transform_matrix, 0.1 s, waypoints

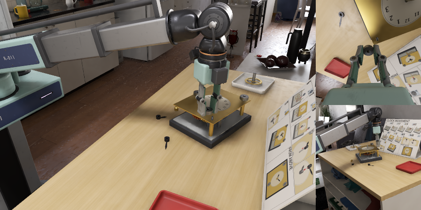R 806 145 131, 0 0 -100, 62 78 0, 24. Base. Camera 996 -444 489, -44 75 -50, 87 50 -1
matrix: -0.784 0.621 0.002 0.806 0.621 0.784 0.004 0.145 0.001 0.004 -1.000 0.131; gripper: 0.024
base: 0.000 0.000 0.000

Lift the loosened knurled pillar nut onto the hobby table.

matrix: -0.295 0.956 0.001 0.800 0.956 0.295 -0.006 0.122 -0.006 -0.001 -1.000 0.124; gripper: 0.000
